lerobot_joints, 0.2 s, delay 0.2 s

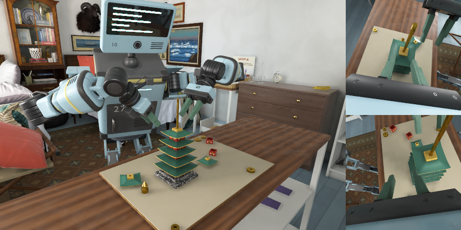R joints 114 26 -66 90 -66 82 -45, 496 -3 223, -23 61 -75, 93 36 0, 42. L joints 139 50 -95 107 -65 54 -15, 534 117 250, 24 -63 -74, -94 -35 0, 37. Torso joints 362. Base. Camera 1223 -213 477, -89 35 -29, 37 93 2
{"right_j1.pos": 114.2, "right_j2.pos": 25.6, "right_j3.pos": -66.2, "right_j4.pos": 89.8, "right_j5.pos": -65.9, "right_j6.pos": 82.3, "right_j7.pos": -45.2, "right_grip.pos": 38, "left_j1.pos": 139.4, "left_j2.pos": 50.1, "left_j3.pos": -95.3, "left_j4.pos": 107.3, "left_j5.pos": -65.5, "left_j6.pos": 54.3, "left_j7.pos": -15.0, "left_grip.pos": 34, "t1.pos": 362.1, "forward.pos": 0.0, "left.pos": 0.0, "turn_left.pos": 0.0}

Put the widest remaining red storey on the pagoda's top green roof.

{"right_j1.pos": 114.6, "right_j2.pos": 25.3, "right_j3.pos": -67.9, "right_j4.pos": 102.2, "right_j5.pos": -67.9, "right_j6.pos": 75.4, "right_j7.pos": -34.0, "right_grip.pos": 38, "left_j1.pos": 139.8, "left_j2.pos": 50.9, "left_j3.pos": -95.0, "left_j4.pos": 107.4, "left_j5.pos": -64.8, "left_j6.pos": 55.3, "left_j7.pos": -15.5, "left_grip.pos": 34, "t1.pos": 362.1, "forward.pos": -0.1, "left.pos": -0.1, "turn_left.pos": 0.0}
